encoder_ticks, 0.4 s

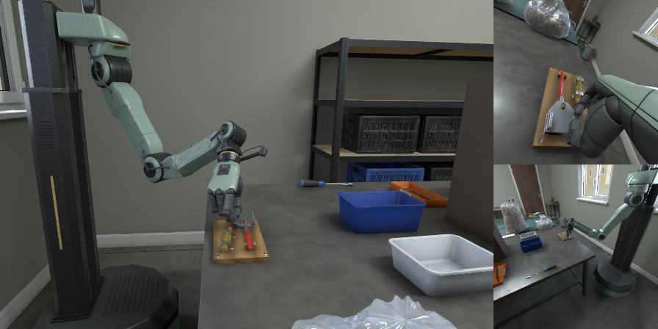R joints 42 28 93 -37 -100 66, 457 -502 29, 10 -10 -99, -49 -87 4, 1, tips 23 42 129, 25 69 130, 8 54 76, -14 52 67. Torso joints 484. Base. Camera 316 -1266 361, 22 95 -22, 97 -22 1
2529,2366,3102,1626,909,2801,1,23,42,129,25,69,130,8,54,76,-14,52,67,484,0,0,2048

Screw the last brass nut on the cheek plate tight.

2598,2283,3224,1820,1087,2406,5,23,39,129,25,72,130,8,53,76,-14,52,68,484,0,0,2048
